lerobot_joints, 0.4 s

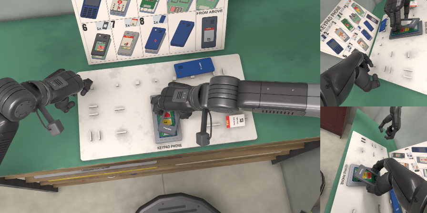R joints 129 35 -115 115 101 -37 11, 450 -16 55, 1 1 -100, 40 92 1, 46, tips 15 16 124, 23 77 125, 6 78 125, -10 43 56, -22 42 51. L joints 78 56 -44 106 88 -82 -6, 512 231 85, -1 0 -100, -64 76 1, 13, tips 18 -27 107, 17 -67 108, 7 -43 74, -10 -40 66, -21 -39 59. Torso joints 171. Base. Camera 210 44 892, 30 -3 -95, -13 -99 -1
{"right_j1.pos": 128.9, "right_j2.pos": 34.5, "right_j3.pos": -114.6, "right_j4.pos": 114.9, "right_j5.pos": 101.4, "right_j6.pos": -36.7, "right_j7.pos": 10.6, "right_grip.pos": 48, "right_thumb_x.pos": 15.4, "right_thumb_y.pos": 16.3, "right_thumb_z.pos": 124.3, "right_index_x.pos": 23.4, "right_index_y.pos": 77.3, "right_index_z.pos": 125.4, "right_middle_x.pos": 6.0, "right_middle_y.pos": 77.5, "right_middle_z.pos": 125.0, "right_ring_x.pos": -10.0, "right_ring_y.pos": 43.4, "right_ring_z.pos": 55.6, "right_little_x.pos": -21.7, "right_little_y.pos": 41.5, "right_little_z.pos": 51.0, "left_j1.pos": 77.9, "left_j2.pos": 56.0, "left_j3.pos": -44.4, "left_j4.pos": 105.6, "left_j5.pos": 88.2, "left_j6.pos": -82.1, "left_j7.pos": -5.9, "left_grip.pos": 14, "left_thumb_x.pos": 17.8, "left_thumb_y.pos": -27.0, "left_thumb_z.pos": 106.6, "left_index_x.pos": 17.2, "left_index_y.pos": -66.8, "left_index_z.pos": 107.7, "left_middle_x.pos": 6.6, "left_middle_y.pos": -43.3, "left_middle_z.pos": 73.8, "left_ring_x.pos": -10.1, "left_ring_y.pos": -40.2, "left_ring_z.pos": 65.5, "left_little_x.pos": -21.3, "left_little_y.pos": -38.9, "left_little_z.pos": 59.2, "t1.pos": 170.5, "forward.pos": 0.0, "left.pos": 0.0, "turn_left.pos": 0.0}

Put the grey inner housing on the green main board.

{"right_j1.pos": 118.3, "right_j2.pos": 33.3, "right_j3.pos": -103.7, "right_j4.pos": 106.0, "right_j5.pos": 116.9, "right_j6.pos": -46.4, "right_j7.pos": -22.8, "right_grip.pos": 33, "right_thumb_x.pos": 15.3, "right_thumb_y.pos": 24.6, "right_thumb_z.pos": 123.4, "right_index_x.pos": 23.8, "right_index_y.pos": 72.7, "right_index_z.pos": 124.4, "right_middle_x.pos": 5.9, "right_middle_y.pos": 74.1, "right_middle_z.pos": 124.4, "right_ring_x.pos": -10.1, "right_ring_y.pos": 43.7, "right_ring_z.pos": 55.4, "right_little_x.pos": -21.1, "right_little_y.pos": 40.6, "right_little_z.pos": 51.9, "left_j1.pos": 77.8, "left_j2.pos": 56.0, "left_j3.pos": -44.4, "left_j4.pos": 105.7, "left_j5.pos": 88.3, "left_j6.pos": -82.1, "left_j7.pos": -5.8, "left_grip.pos": 14, "left_thumb_x.pos": 17.8, "left_thumb_y.pos": -26.9, "left_thumb_z.pos": 106.7, "left_index_x.pos": 17.1, "left_index_y.pos": -66.7, "left_index_z.pos": 107.6, "left_middle_x.pos": 6.6, "left_middle_y.pos": -43.4, "left_middle_z.pos": 73.9, "left_ring_x.pos": -10.2, "left_ring_y.pos": -40.2, "left_ring_z.pos": 65.2, "left_little_x.pos": -20.9, "left_little_y.pos": -39.4, "left_little_z.pos": 58.8, "t1.pos": 170.5, "forward.pos": 0.0, "left.pos": 0.0, "turn_left.pos": 0.0}
